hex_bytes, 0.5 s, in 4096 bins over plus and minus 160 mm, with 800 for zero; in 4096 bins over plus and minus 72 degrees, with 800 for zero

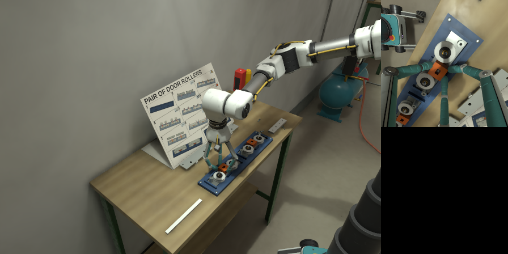R 102 761 779, 9 99 5, -80 4 60, 28, tips 0 -34 201, 13 7 200, -10 6 199. Base. Camera 801, -1 60 80, 100 1 0

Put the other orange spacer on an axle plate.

804801814800800800ECA8008008008008008007EB817807800800800
